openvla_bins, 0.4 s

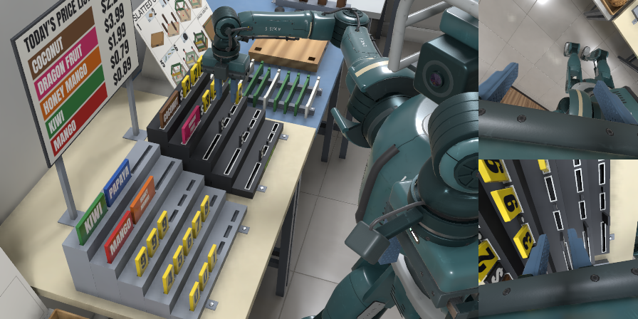R -34 -167 1451, -1 74 67, 95 22 -23, 28. L 176 142 567, -1 74 67, -21 -65 73, 110. Base. Camera 1025, 1 -74 -67

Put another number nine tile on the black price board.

104 176 76 127 128 128 65 128 128 128 128 128 128 255 128 128 128
